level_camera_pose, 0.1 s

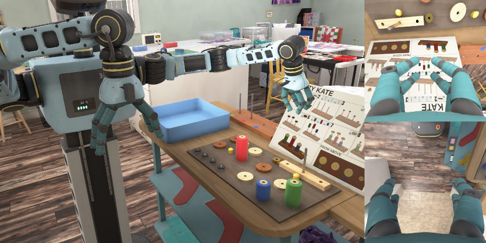R -128 254 557, 0 100 0, 85 0 53, 112, tips 19 -66 131, 19 66 131, -19 66 131, -19 -66 131. L 398 361 988, 23 97 11, -42 0 91, 22, tips 19 19 131, 19 -19 131, -19 -19 131, -19 19 131. Base. Camera 1408, -2 37 93, 100 5 0
R468564389500600500585500553112t500500500i500500500m500500500r500500500 L600590497523597511458500591022t500500500i500500500m500500500r500500500 B500500500

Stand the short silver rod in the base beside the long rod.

L602590481525597507473500596021t500499500m500501500
